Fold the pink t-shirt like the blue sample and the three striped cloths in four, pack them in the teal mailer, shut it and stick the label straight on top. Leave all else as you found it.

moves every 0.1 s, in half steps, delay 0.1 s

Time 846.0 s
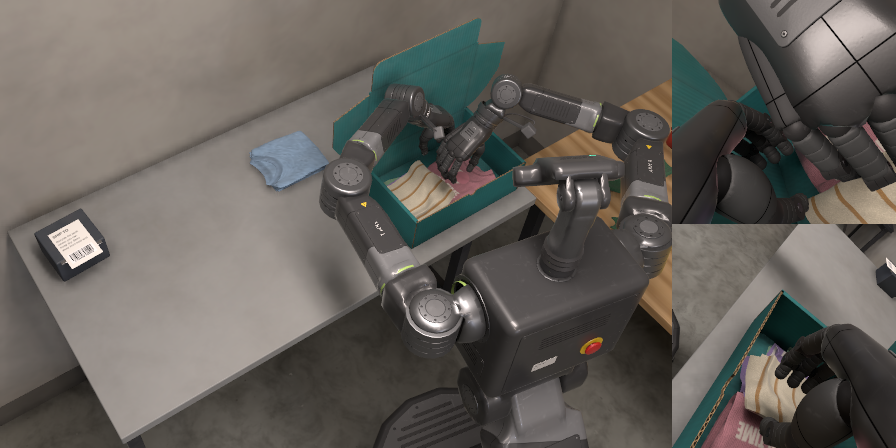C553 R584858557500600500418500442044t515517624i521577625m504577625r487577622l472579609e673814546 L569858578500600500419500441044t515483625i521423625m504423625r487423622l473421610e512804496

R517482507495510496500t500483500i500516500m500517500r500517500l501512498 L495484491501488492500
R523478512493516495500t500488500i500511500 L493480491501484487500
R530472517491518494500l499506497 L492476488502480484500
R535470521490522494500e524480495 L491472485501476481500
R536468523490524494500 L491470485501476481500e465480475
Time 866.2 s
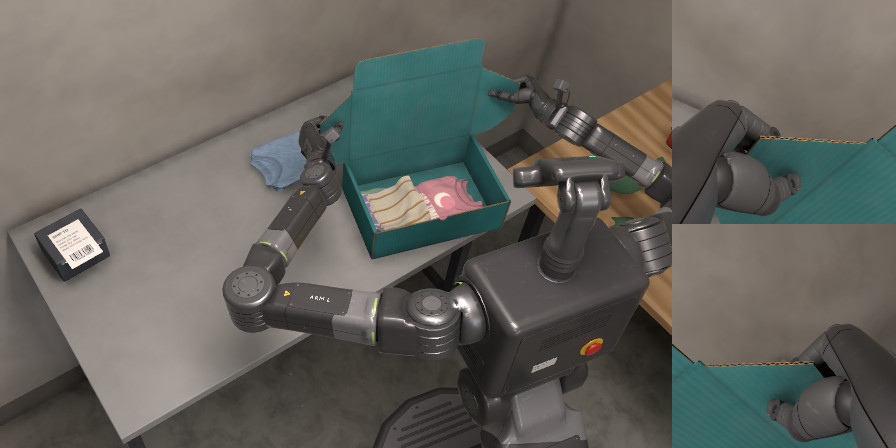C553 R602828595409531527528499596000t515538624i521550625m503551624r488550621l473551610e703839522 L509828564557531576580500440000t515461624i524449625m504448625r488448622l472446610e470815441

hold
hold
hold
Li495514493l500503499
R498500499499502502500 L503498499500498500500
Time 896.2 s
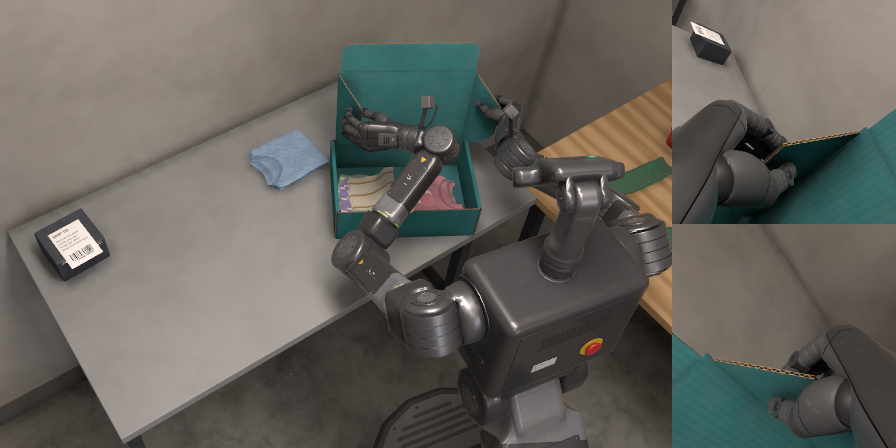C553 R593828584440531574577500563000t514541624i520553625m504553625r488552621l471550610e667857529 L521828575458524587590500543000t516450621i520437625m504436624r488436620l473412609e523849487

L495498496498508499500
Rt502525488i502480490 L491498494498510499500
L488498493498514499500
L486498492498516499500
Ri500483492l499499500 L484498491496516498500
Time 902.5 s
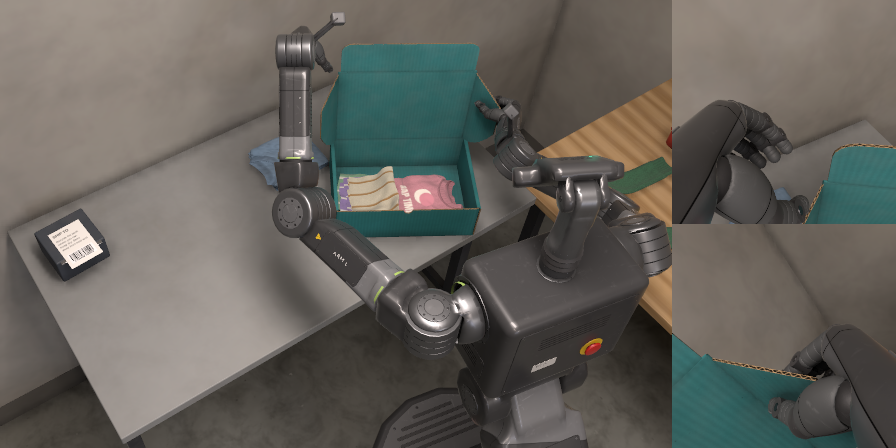C553 R593828584440531574577500564000t514540624i520553625m505553625r487552621l471550609e667857529 L501794582545586525542505409042t515482624i521425625m504425625r487424621l472423610e495802485

Rm499496498l501499500 L533498520495532517500
L549506518495532517500
L568512519496532516500
Rm500497499 L579514517498528514500
L580514515500520511500
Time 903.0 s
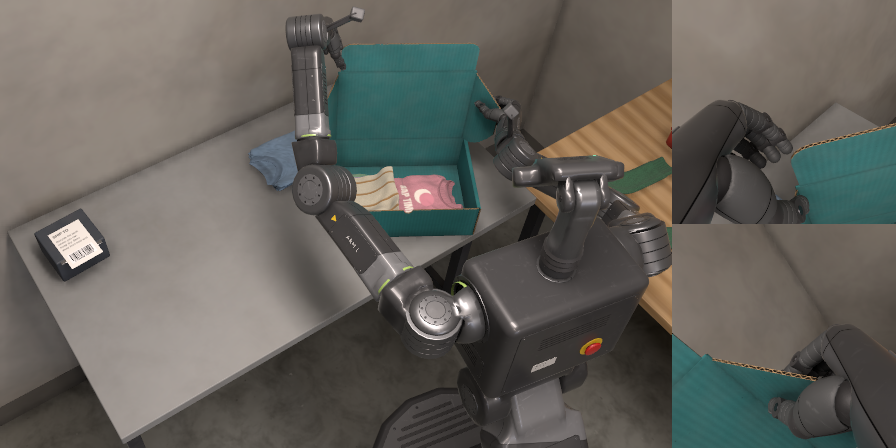C553 R593828584440531574577500564000t514540624i520553625m503553625r487552621l472550610e667857529 L513797586537592511515505401042t515482624i521425625m504425625r487424621l472423610e504796492

L573512512499514508500
L567510510
L562506508499506502500e519502512
L558506506
L550502505502502501500
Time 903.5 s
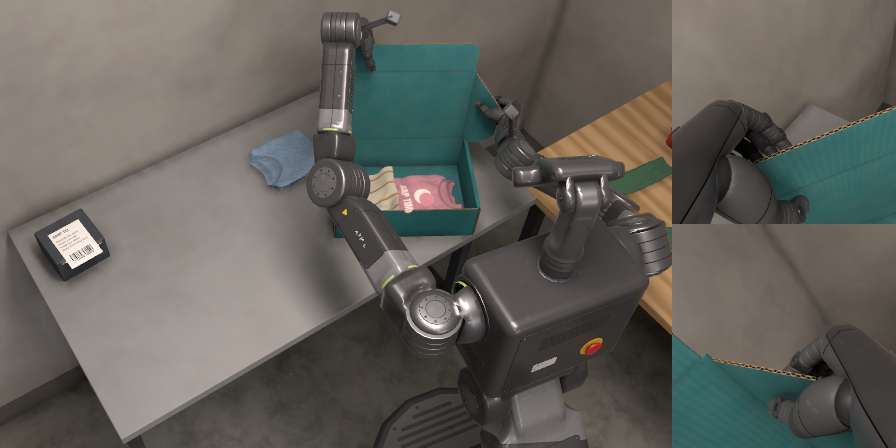C553 R593828584440531573577500564000t514540624i520553625m503553625r487552621l472550610e667857529 L531800589534594507507505400042t515482624i521425625m504425625r487424621l472423610e510797495

L540502501
L528500501
Rt503525489l499500500 L520500499500502500500
L512500498
hold
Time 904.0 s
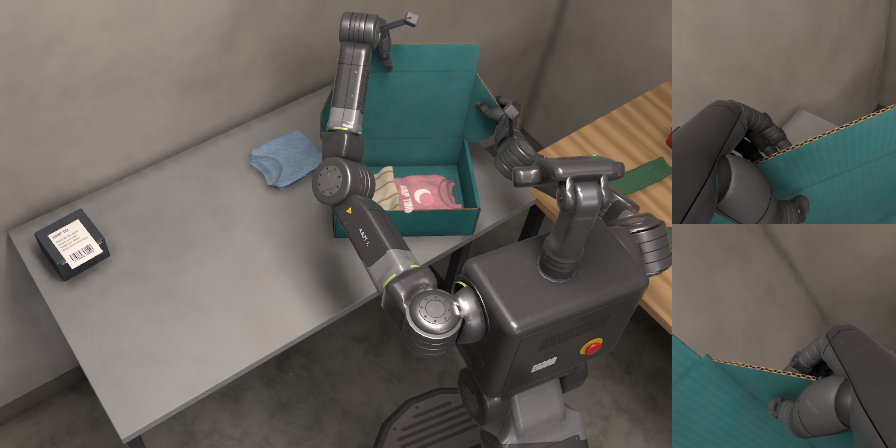C553 R593828584440531573577500564000t514540624i520553625m503553625r487552621l471551610e667857529 L537800590534594507506506400042t515482624i521425625m504425625r487424621l472423610e512799496

hold
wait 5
Lt500495500i500505500m500505500r500505500l500504500
hold
Li500505500m500505500r500505500l500504500
Lt500496500i500505500m500505500r500505500l500505500
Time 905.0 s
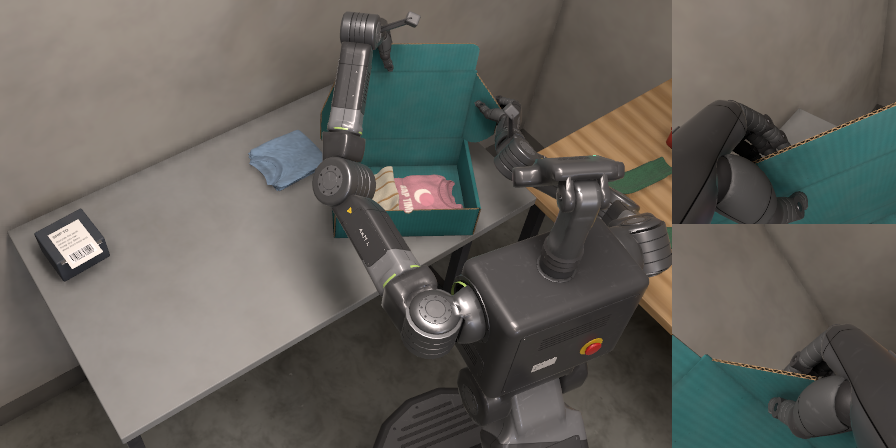C553 R593828584440531573577500564000t514540624i520553625m503553625r487552621l471551610e667857529 L537800589534594507506506400033t515477624i521430625m504430625r487429621l472427610e512799496

Li500505500m500505500r500505500
Lt500497500i500505500m500505500r500505500l500505500
Lt500496500i500506500m500505500r500505500l500505500
Rm501497498r500499500l501499499 Li500506500m500505500r500505500l500506500
Lt500496500i500506500m500505500r500505500l500506500
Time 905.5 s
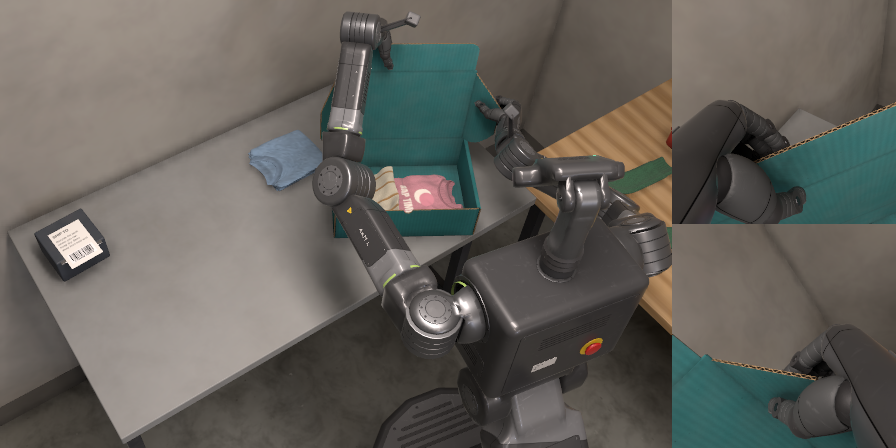C553 R593828584440531573577500564000t514540624i520553625m503553625r487552621l471551609e667857529 L537800589534594507506506400019t515472624i521438626m504438626r487437621l472435610e512799496

Lt500496500i500506500m500505500r500505500l500506500
Lt500496500i500506500m500506500r500505500l500506500
Lt500496500i500506500m500506500r500505500l501506500
Lt500496500i500506499m500506499r500505500l501506500
Lt500496500r500505500
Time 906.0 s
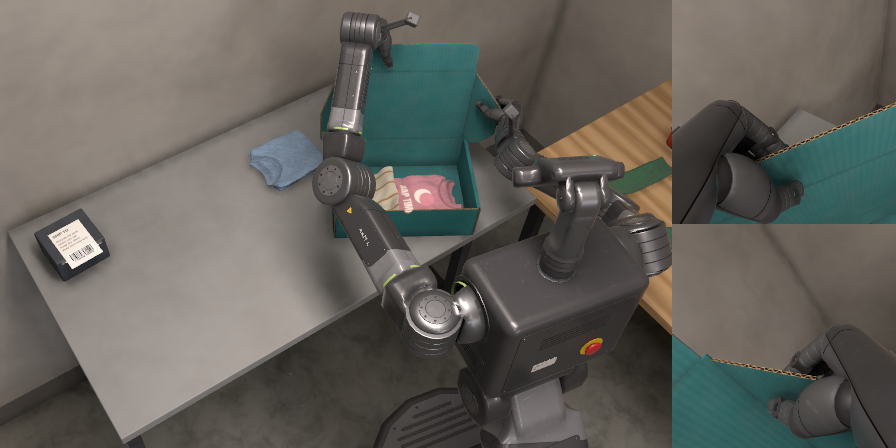C553 R593828584440531573577500564000t514540624i520553625m504553625r487553621l472551609e667857529 L537800590534594507506506400003t515466624i521448626m504447625r487446622l473445610e512799496

Lt500495500i500501500m500503500r500504500
Lt500495500
Lt500496499i500503499m500501500r500504500l500503500
Rm500496498r501497499 Lt501486495i499508497m500504498r500505500l500505500
L499498497t502476489i499513494m501507495r501504498
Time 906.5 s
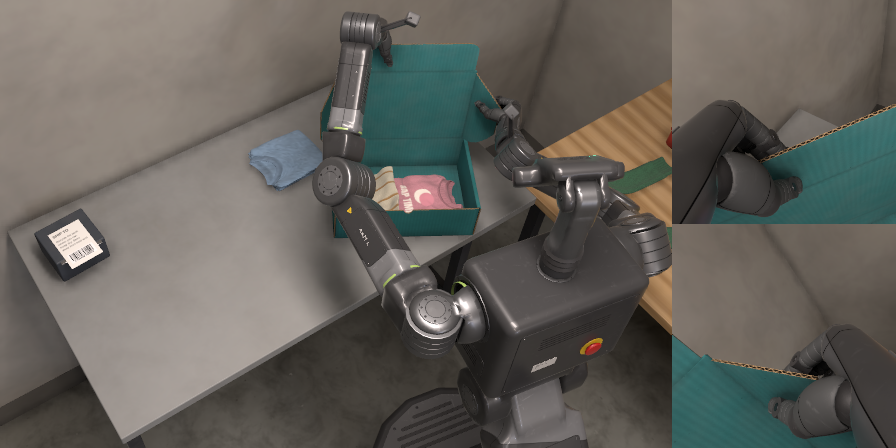C553 R593828584440531573577500564000t514540624i520553625m503553625r487552621l472551609e667857529 L537800590534594507506506400000t515463624i521449625m504449625r487450623l472449610e512799496

Lt503473487i499514493m501508495r501506497l501503499
Lt503472488i499514494m501508496
L500496496500498500500r501504498
Lr501505498
L500496496502498501500t503472487
L500498496508500501500
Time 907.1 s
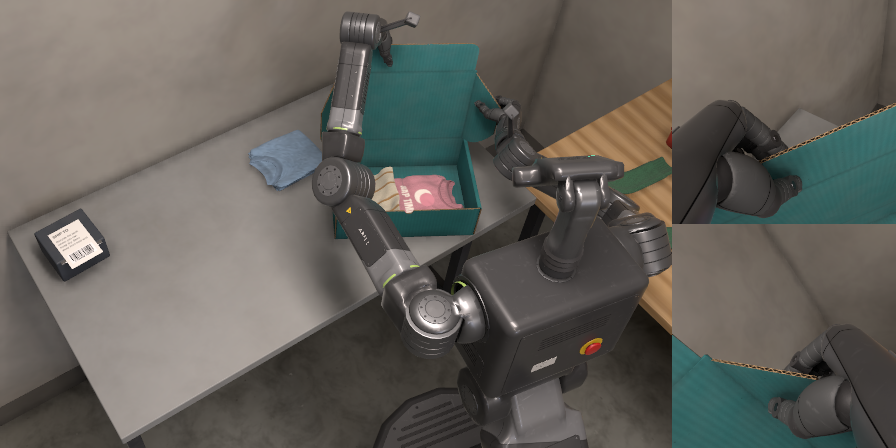C553 R593828584440531573577500564000t514540624i520553625m503553625r488552621l472551609e667857529 L536800589534594508507506400000t516463624i523450625m505450625r487450622l473450610e512799496

L500498494513500501500
L499498491517500500500
L499498491521498502500
L502498490523498501500
L503498488525498502500
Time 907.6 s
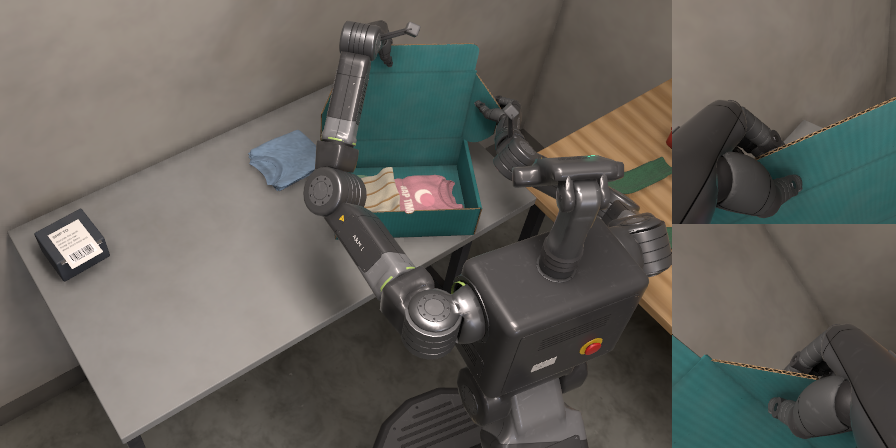C553 R593828584439531573577500564000t514540624i520553625m503553625r488552621l472551609e667857529 L536800589533592519506518402000t516462624i523450625m505450625r487451622l473450610e506807493

L501500487525500502500
L501500487525500502500i496515493r502505498l501502499
L501500487525500502500
L503500486525500502500
L506502485527500502500t500472488i492516492m500506497r500503498
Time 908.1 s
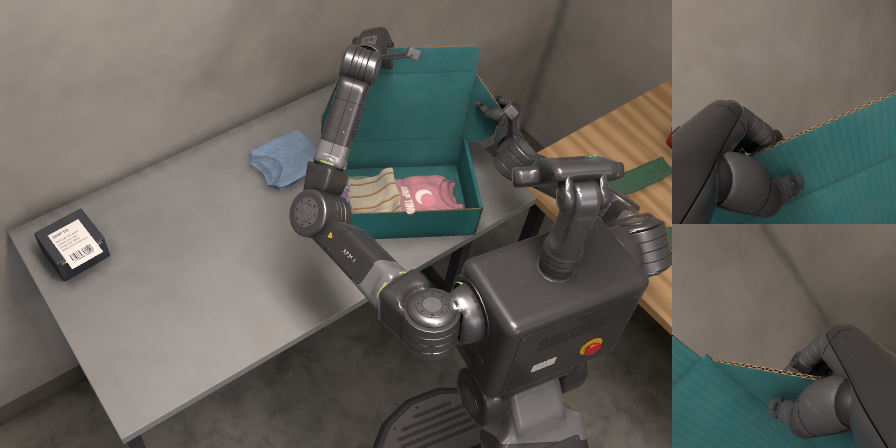C553 R593828584440531573577500564000t514540624i520553625m503553625r488552621l472551609e667857529 L536800587531586540506540409000t518463624i527450625m505451625r488452622l474451609e500818487

L503504486527500502500
L503506486527500502500e482542471
L503506488525500502500
L503508488525500502500t500473487l502501499
L502510490527498502500
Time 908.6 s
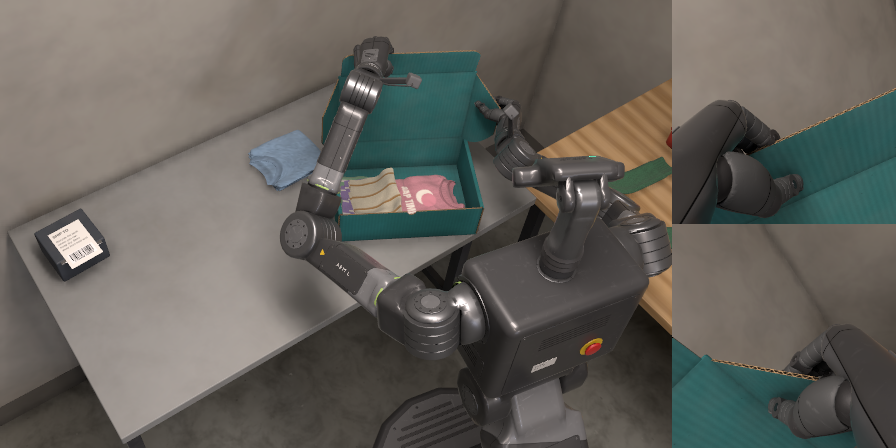C553 R593828584440531573577500564000t514540624i520553625m503553625r488553621l471551609e667857529 L537801584531576557505559419000t517462624i523449625m504451625r487452621l473451609e496827481

L502512490527498502500
L502512490528498501500l501500500
L501514492528498501500
L501516492527498502500
L500514494521500502500
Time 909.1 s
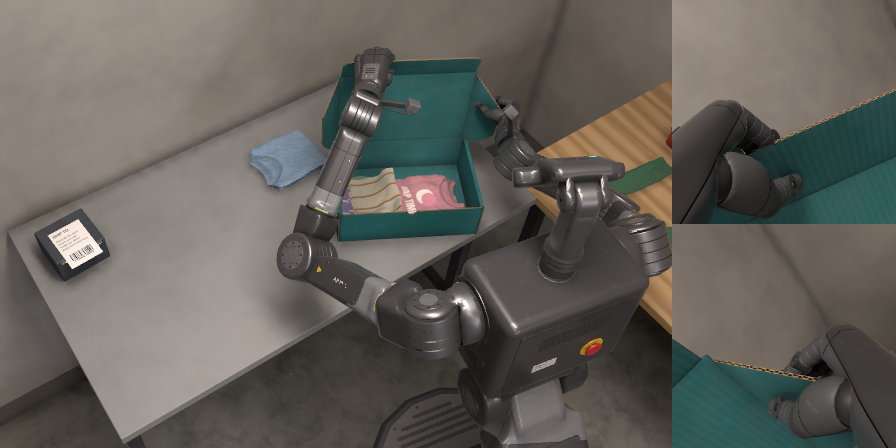C553 R593828584440531573577500564000t514540624i520553625m503553625r488553622l471551609e667857529 L537801582530563571504574433000t517462624i523449626m504451625r487452621l474450609e495838475

hold
Ri500484493m501497499r500496498l500499500
L500508504501498498500
hold
hold
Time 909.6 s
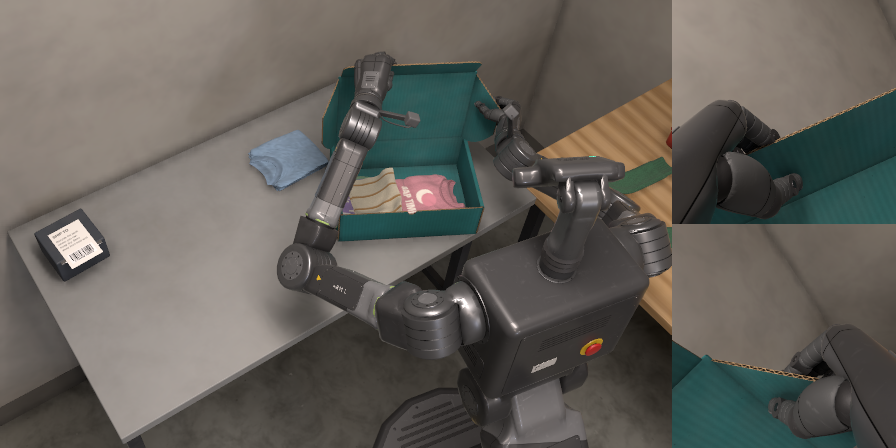C553 R593828584440531574577500564000t514540624i519553625m504554625r487552621l471551609e667857529 L537802581529559575504578438000t517462624i523449626m504451625r487452621l474450609e495840474

L500512500511498500500
L500516496519498501500i497518492m500507496r501504498
L500520494525498502500
L500522496526500500500
L499522497526500500500t500474489i500516493r501505498l500500499
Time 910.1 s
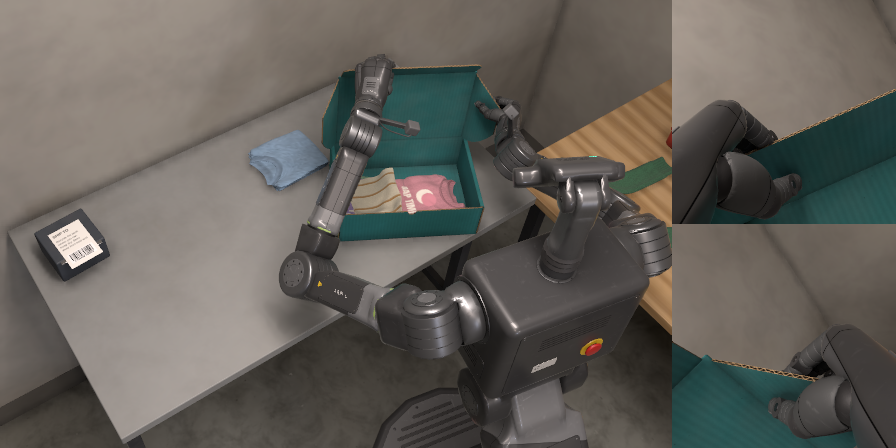C553 R593828584440531573577500564000t514540624i519553625m504554625r487552621l471551609e667857529 L537803580529549582503585448000t516461623i519449625m503451625r487452621l474450609e497847470

L499524497526498500500
L498526499525498502500i499517492l499500500
L503526499525498502500t498474488i493519490l499499501
L502528501523500501500m502508495r502506497
L499528502523498501500t499476489i499518492m502509495l501501500
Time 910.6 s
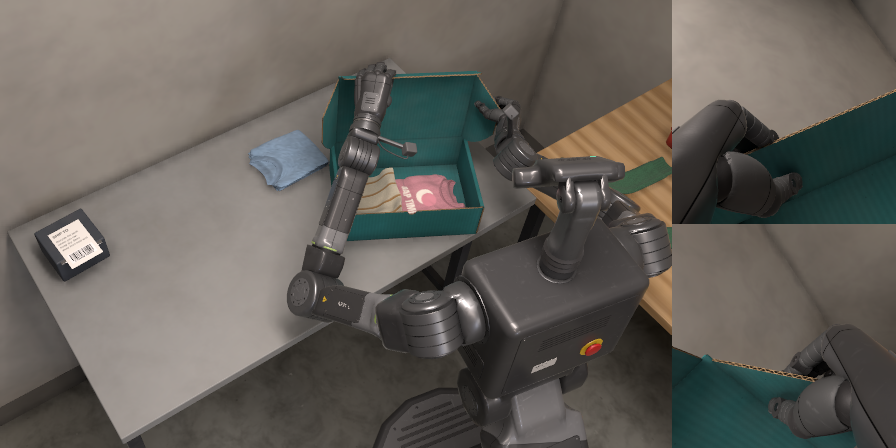C553 R593828584440531574577500564000t514540624i519553625m504554625r487552621l471551609e667857529 L537805578528528592501596470000t516460623i521448626m503450625r487451622l472448609e502856466

L498530504523498501500
L498532504524498499500
L498534506523500501500
L499534508522500500500i499519491m503511494r501507496l501502499
L498534510517498500500
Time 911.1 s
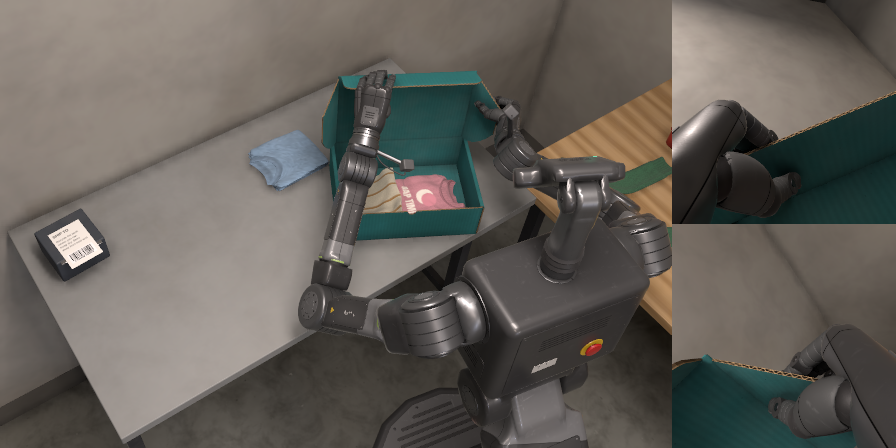C553 R593828584440531574577499564000t514540624i519553625m504554625r487552621l471551609e667857529 L537807578528507596499600492000t516460623i520447626m504449625r488450622l473448610e506862463

L498532510513498499500
L497530512507498499500t498477490m497509495r501507496
L497524512503500499500
L498520510
Lt500477490i500518492m500511494
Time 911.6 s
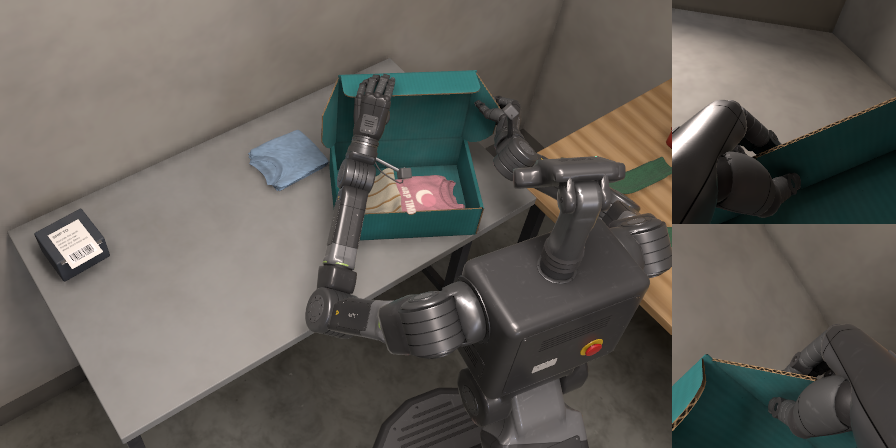C553 R593828584440531574577500564000t514540624i519553625m504554625r487552621l471550609e667857529 L538809578528498596499600502000t515460623i520448626m504448626r487449622l472448609e509864463

hold
hold
L496518509496498498500
L496522509
L496526509499498497500
Rt503524489i500483492m500496498l501500500 L496528509501498498500
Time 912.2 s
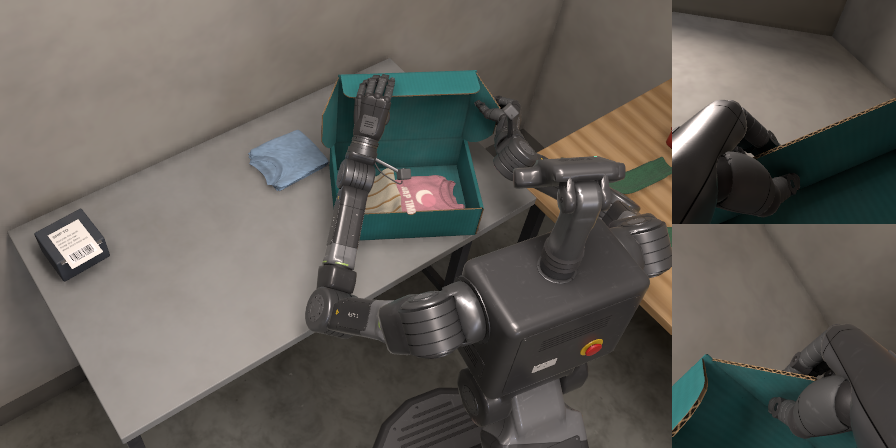C553 R593827584440531574577500564000t514540624i519553625m504554625r487552621l471550609e667857529 L538810578528497596499600503000t515460624i519448626m504448626r487449622l472448609e509864463

L496530509501498498500
Ri498486493 L496530509501498498500
Ri494493497l501499499 L497528507i501516493m501512493l502501499
Rt500525489i495491497l504498499 L497526507
Rt501524489i498486494r501497499
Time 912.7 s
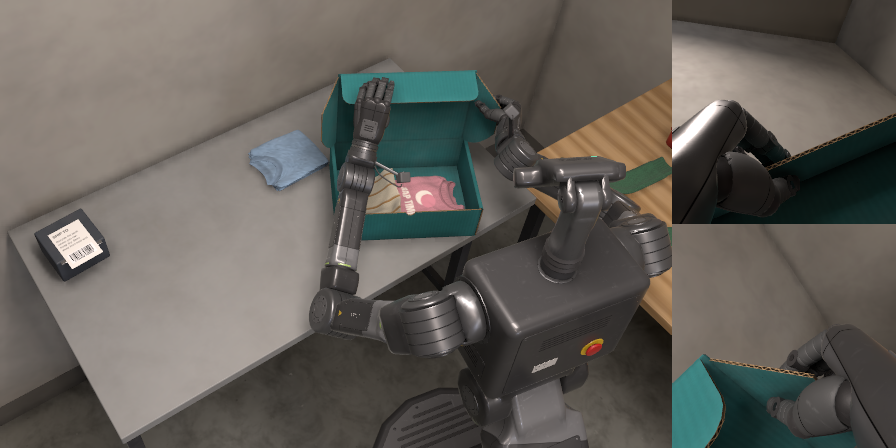C553 R593828584440531573577500564000t515540624i522553625m504553625r487552621l472551609e667857529 L538812578528493596499600508000t514461624i518449625m506448626r487448622l473448609e511865463

R500498500 L495520507494500498500i502515494l500499500
Rl501500499 Lt502475489m498510495
hold
Ri497487494l499500500 Lm499512494
Rl499501500
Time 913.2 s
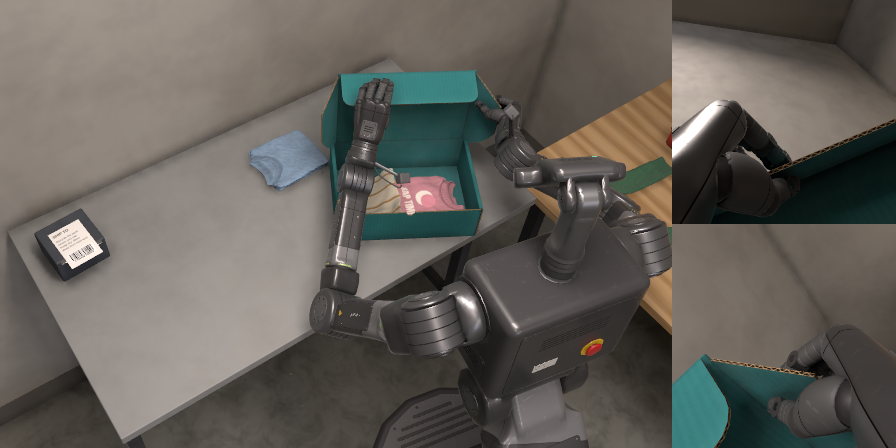C553 R593828584440531573577500564000t515540624i523553626m504553625r487552621l475551609e667857529 L538812578528493596499600508000t514461624i517449625m505448626r487447622l473447609e511865463

Lt502479491i502514494m500511494r502508496
Lt501491497i501505498m498505497r501503499
Lt499500500i500499500m498499500r500499500
L495516507494498500500t500501500i500499500m499499500l500499500
L496510505492496499500t500502500i499499500m500499500r500499499l500498500
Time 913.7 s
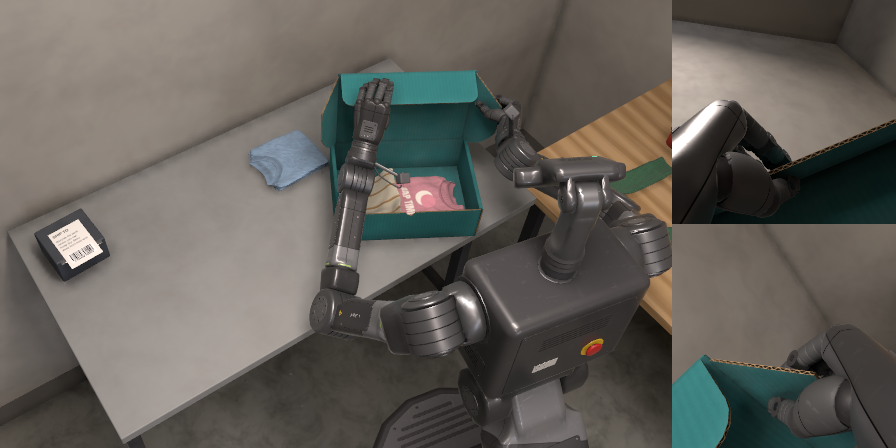C553 R593828584440531574577500564000t515541624i523553626m504554625r487552621l474552609e667857529 L538813578528494596499600507002t514462624i517446626m505445627r487444623l473446609e511866463

L497504503492496499500t500503500i499500499m500500499r500500499l500497500
Rt502523490i496485494r501496498l499500500 L497500501490496498500t500505500i499498499m501497499r500497499l500496500
L497496501490496498500t501509500i501486500m500490499r501496498l500487500
Ri497484493 L497494501490496498500t501514500i502482498m500489499r501488499l499484499
Ri499483492 L498490499490498498500t501516500i503484499m500490499r500483498l500482499
